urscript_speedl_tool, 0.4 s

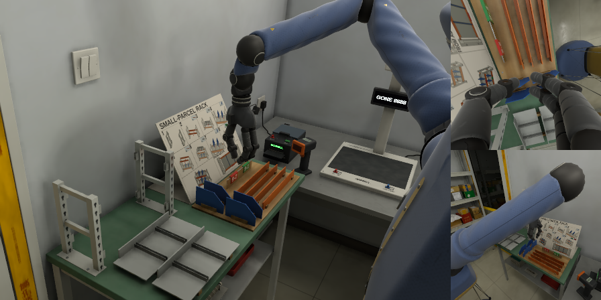R 84 593 1181, 4 100 -3, 66 -5 -75, 19, tips 0 -24 177, 15 18 178, -15 18 178. Base. Camera 769, 3 44 90, 100 -6 0

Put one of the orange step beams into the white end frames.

speedl(in_tool([0.200, -0.074, 0.140, -0.02, 0.00, -0.56]), a=5)
rq_move(255)
set_thumb([0.000, 0.048, -0.013])
set_index([0.000, -0.024, -0.010])
set_middle([0.000, -0.024, -0.010])
set_base([0.000, 0.000, 0.000])
